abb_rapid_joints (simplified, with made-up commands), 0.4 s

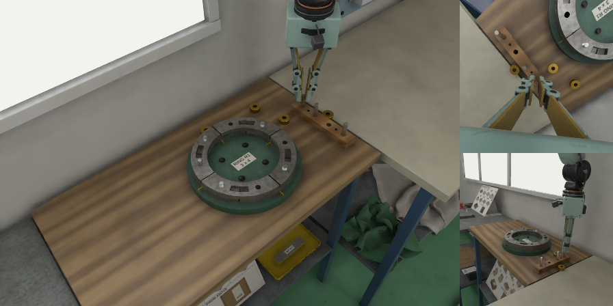R joints 101 44 106 0 31 35, -114 -745 898, 0 0 -100, 69 -72 0, 10. Torso joints 150. Base. Camera 554 -224 1585, -41 -53 -74, -76 65 -5
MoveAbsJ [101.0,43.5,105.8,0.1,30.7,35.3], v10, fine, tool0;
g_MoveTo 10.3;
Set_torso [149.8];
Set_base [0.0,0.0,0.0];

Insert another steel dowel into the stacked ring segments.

MoveAbsJ [100.9,42.5,105.6,0.1,31.9,35.4], v10, fine, tool0;
g_MoveTo 0.4;
Set_base [-0.1,0.0,0.0];
